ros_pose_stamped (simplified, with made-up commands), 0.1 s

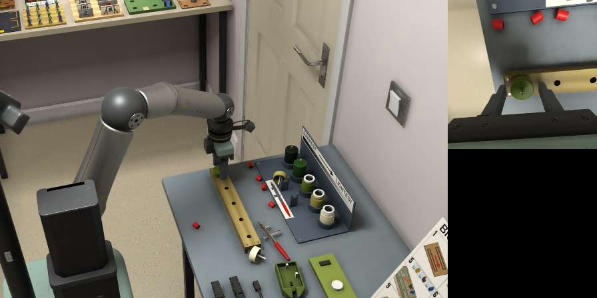R 215 -435 48, 0 0 -100, -100 0 0, 56. Base. Camera -1084 -27 1241, 74 -24 -63, -30 -95 1
pose: {position: {x: 0.2152, y: -0.4350, z: 0.0483}, orientation: {x: 0.708, y: -0.706, z: 0.000, w: 0.001}}
gripper: {position: 0.0557}
base: {forward: 0.0000, left: 0.0000, turn_left: 0.000}

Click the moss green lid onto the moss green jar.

pose: {position: {x: 0.2157, y: -0.4350, z: 0.0421}, orientation: {x: 0.708, y: -0.706, z: 0.001, w: 0.000}}
base: {forward: -0.0002, left: 0.0000, turn_left: 0.000}
